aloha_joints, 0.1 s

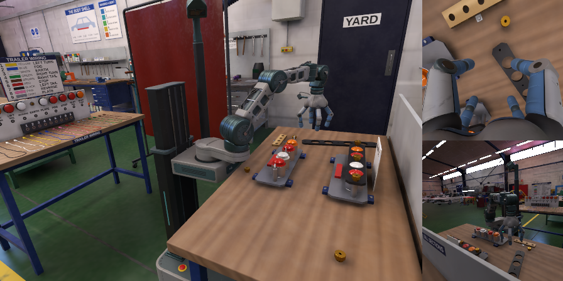R joints 14 -71 39 57 -2 85 38, 480 367 126, 0 0 -100, 93 36 0, 105, tips 0 -62 158, 62 0 158, 0 62 157, -62 0 157. Torso joints 537. Base. Camera 624 -943 524, -48 81 -35, 87 48 -7
[0.237, -1.234, 0.682, 0.987, -0.033, 1.476, 0.661, 0.66, 0.000, -0.062, 0.158, 0.062, 0.000, 0.158, 0.000, 0.062, 0.157, -0.062, 0.000, 0.157, 0.537, 0.000, 0.000, 0.000]

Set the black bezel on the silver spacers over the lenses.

[0.154, -1.125, 0.742, 0.910, -0.005, 1.491, 0.773, 0.66, 0.000, -0.062, 0.158, 0.063, 0.000, 0.158, 0.000, 0.063, 0.157, -0.063, 0.000, 0.157, 0.537, 0.000, 0.000, 0.000]
